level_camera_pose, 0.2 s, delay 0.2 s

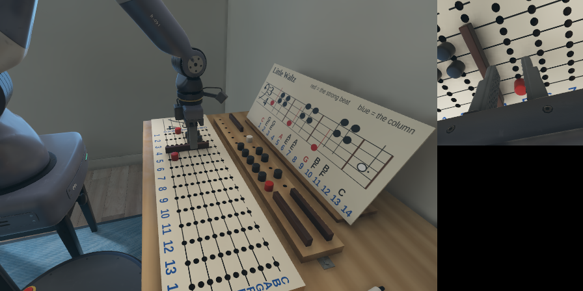R -73 330 588, -1 100 0, 27 0 -96, 30. Base. Camera 383, 1 50 86, 100 -1 0
R482583397499600500527500404030 B500500500

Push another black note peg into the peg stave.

R506582404500600500527500404030
